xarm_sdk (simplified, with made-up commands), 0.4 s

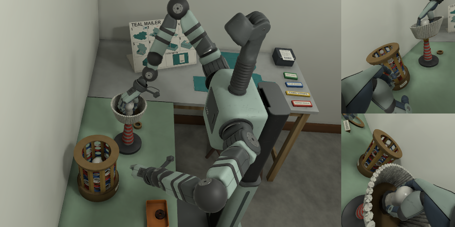R 433 -203 242, -1 1 -100, 94 35 0, 31, tips 14 19 104, 18 63 105, 3 63 105, -10 57 102. L 383 122 210, -21 -40 -89, -89 46 0, 31, tips 13 -10 91, 13 -70 91, 5 -36 62, -8 -34 55. Base. Camera 495 927 1368, -16 -69 -70, -99 11 11
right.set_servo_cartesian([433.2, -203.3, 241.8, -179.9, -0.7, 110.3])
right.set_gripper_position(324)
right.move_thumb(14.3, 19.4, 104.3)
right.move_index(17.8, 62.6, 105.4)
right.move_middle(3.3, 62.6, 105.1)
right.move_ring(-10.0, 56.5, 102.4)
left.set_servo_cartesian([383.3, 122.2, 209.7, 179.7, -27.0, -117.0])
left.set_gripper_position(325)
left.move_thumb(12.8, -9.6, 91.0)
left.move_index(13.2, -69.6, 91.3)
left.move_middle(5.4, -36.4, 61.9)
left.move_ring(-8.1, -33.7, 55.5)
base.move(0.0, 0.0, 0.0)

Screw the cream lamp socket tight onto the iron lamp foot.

right.set_servo_cartesian([434.0, -202.9, 241.0, -179.5, -0.3, 74.5])
right.set_gripper_position(164)
right.move_thumb(15.4, 44.3, 95.3)
right.move_index(16.8, 44.4, 100.3)
right.move_middle(3.9, 52.1, 102.1)
right.move_ring(-10.1, 57.3, 102.4)
left.set_servo_cartesian([383.5, 122.4, 209.9, 179.7, -26.9, -117.0])
left.set_gripper_position(326)
left.move_thumb(12.8, -8.7, 91.1)
left.move_index(13.2, -69.7, 91.2)
left.move_middle(5.4, -36.4, 62.0)
left.move_ring(-8.1, -33.9, 54.9)
base.move(0.0, -0.1, 0.0)
